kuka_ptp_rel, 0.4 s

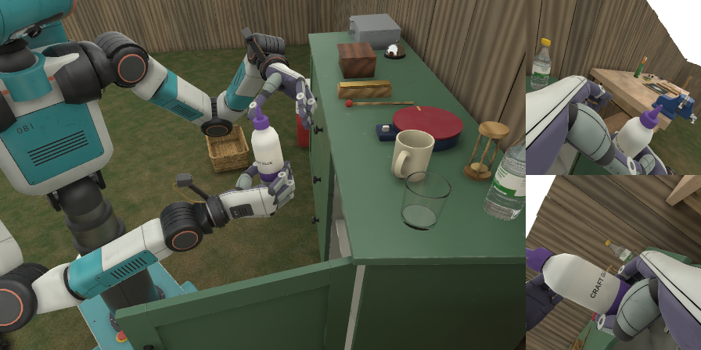R joints 43 4 -62 95 -143 7 -91, 456 297 917, -26 95 16, 97 25 6, 33, tips 16 19 121, 22 67 122, 5 67 123, -12 68 118, -27 66 108. L joints -1 39 48 131 88 -71 47, 424 333 1007, 36 -83 -43, -93 -33 -15, 93, tips 15 10 122, 21 -104 119, 4 -105 123, -12 -103 120, -28 -99 100. Torso joints 282. Camera 867 -84 1335, -61 50 -61, 68 73 -7

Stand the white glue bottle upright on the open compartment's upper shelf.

R: GRIP(18.8)
R: SET_thumb({thumb_x -1.2, thumb_y -0.8, thumb_z 0.9})
L: PTP_REL {A1 0.10, A2 -1.03, A3 -3.74, A4 1.91, A5 -3.52, A6 2.15, A7 1.43}
L: GRIP(77.5)
L: SET_thumb({thumb_x 0.0, thumb_y -12.1, thumb_z 0.2})
L: SET_index({index_x 0.0, index_y 11.2, index_z 4.0})
L: SET_middle({middle_x -0.1, middle_y 12.1, middle_z 0.1})
L: SET_ring({ring_x 0.4, ring_y 13.6, ring_z 0.3})
L: SET_little({little_x 0.2, little_y 7.7, little_z 4.3})
